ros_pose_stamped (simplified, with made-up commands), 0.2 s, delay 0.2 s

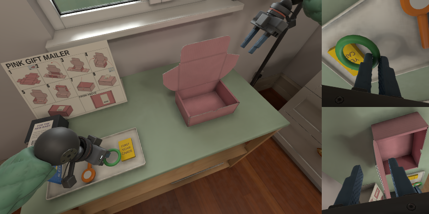R 942 -302 227, -6 50 -87, -100 -5 4, 40. L 708 351 67, 20 -16 -97, 61 79 0, 11. Base. Camera 482 161 579, 59 -9 -80, -23 -97 -6
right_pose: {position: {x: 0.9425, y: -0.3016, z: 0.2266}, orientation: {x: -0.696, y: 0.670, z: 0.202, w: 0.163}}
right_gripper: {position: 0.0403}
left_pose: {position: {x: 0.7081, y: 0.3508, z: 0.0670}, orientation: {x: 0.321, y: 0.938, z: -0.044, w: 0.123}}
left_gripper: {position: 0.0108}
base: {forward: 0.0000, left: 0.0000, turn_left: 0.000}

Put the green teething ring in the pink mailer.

right_pose: {position: {x: 0.9435, y: -0.3030, z: 0.2255}, orientation: {x: -0.696, y: 0.670, z: 0.202, w: 0.163}}
left_pose: {position: {x: 0.7620, y: 0.2544, z: 0.0989}, orientation: {x: 0.173, y: 0.977, z: -0.023, w: 0.126}}
left_gripper: {position: 0.0005}
base: {forward: -0.0001, left: 0.0000, turn_left: 0.001}
